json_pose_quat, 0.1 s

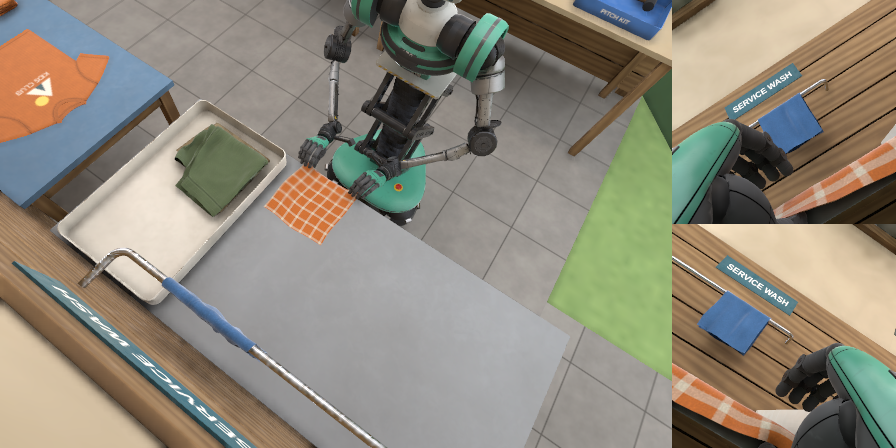R 541 -99 8, 93 17 -34, 33 5 94, 45, tips 16 18 124, 21 77 125, 4 79 125, -12 78 122, -28 80 109. L 536 95 7, 93 -15 -34, -33 5 -94, 35, tips 16 -25 123, 21 -73 125, 4 -77 125, -13 -76 122, -27 -78 109. Base. Camera 1157 379 1234, -36 -20 -91, -59 81 6
{"right": {"position": [0.541, -0.099, 0.008], "rotation": [0.366, 0.525, 0.626, 0.445], "gripper": 0.045, "thumb": [0.016, 0.018, 0.124], "index": [0.021, 0.077, 0.125], "middle": [0.004, 0.079, 0.125], "ring": [-0.012, 0.078, 0.122], "little": [-0.028, 0.080, 0.109]}, "left": {"position": [0.536, 0.095, 0.007], "rotation": [0.372, -0.531, 0.622, -0.439], "gripper": 0.035, "thumb": [0.016, -0.025, 0.123], "index": [0.021, -0.073, 0.125], "middle": [0.004, -0.077, 0.125], "ring": [-0.013, -0.076, 0.122], "little": [-0.027, -0.078, 0.109]}, "base": [0.000, 0.000, 0.000]}

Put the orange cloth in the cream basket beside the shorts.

{"right": {"position": [0.540, -0.098, 0.011], "gripper": 0.039, "thumb": [0.015, 0.024, 0.124], "index": [0.021, 0.074, 0.125], "middle": [0.004, 0.078, 0.125], "ring": [-0.012, 0.073, 0.122], "little": [-0.028, 0.076, 0.109]}, "left": {"position": [0.535, 0.095, 0.010], "gripper": 0.033, "thumb": [0.016, -0.028, 0.123], "index": [0.021, -0.071, 0.125], "middle": [0.004, -0.075, 0.124], "ring": [-0.013, -0.071, 0.122], "little": [-0.027, -0.072, 0.109]}}
